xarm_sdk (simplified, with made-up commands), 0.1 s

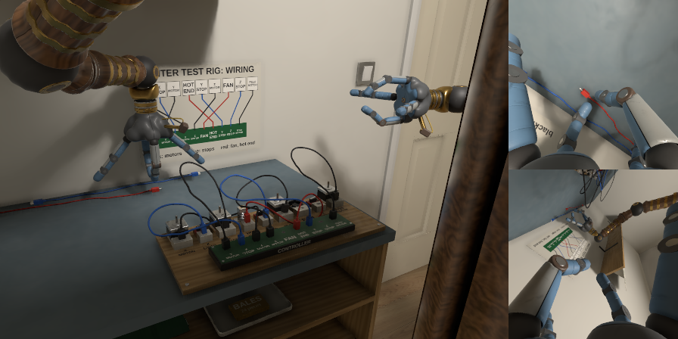R 583 -387 253, 33 94 0, 0 0 100, 24, tips 0 -21 179, 146 0 158, 0 22 179, -146 0 157. L 802 192 55, -2 0 -100, -100 0 2, 16, tips 0 18 179, 146 0 158, 0 -18 179, -144 0 159. Base. Camera -176 386 451, 82 -44 -37, -47 -88 1
right.set_servo_cartesian([582.9, -387.2, 252.6, 90.2, -0.2, 160.7])
right.set_gripper_position(104)
right.move_thumb(0.0, -21.4, 178.8)
right.move_index(145.8, 0.0, 157.8)
right.move_middle(0.3, 22.0, 178.6)
right.move_ring(-146.4, 0.0, 157.1)
left.set_servo_cartesian([802.1, 192.2, 54.6, 179.1, 0.1, -90.2])
left.set_gripper_position(68)
left.move_thumb(0.0, 17.7, 178.7)
left.move_index(145.6, -0.1, 157.9)
left.move_middle(0.1, -17.6, 178.8)
left.move_ring(-144.5, -0.4, 159.0)
base.move(0.0, 0.0, 0.0)

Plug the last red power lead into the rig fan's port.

right.set_servo_cartesian([582.3, -387.0, 252.9, 90.2, -0.2, 160.7])
right.set_gripper_position(103)
right.move_thumb(0.0, -21.2, 179.1)
right.move_index(145.7, 0.0, 157.8)
right.move_middle(0.3, 22.0, 178.1)
right.move_ring(-147.1, 0.0, 156.3)
left.set_servo_cartesian([806.5, 192.8, 54.5, 180.1, 0.1, -88.4])
left.move_thumb(0.0, 17.3, 178.6)
left.move_index(145.8, -0.1, 157.6)
left.move_middle(0.1, -18.0, 178.6)
left.move_ring(-146.1, -0.4, 158.0)
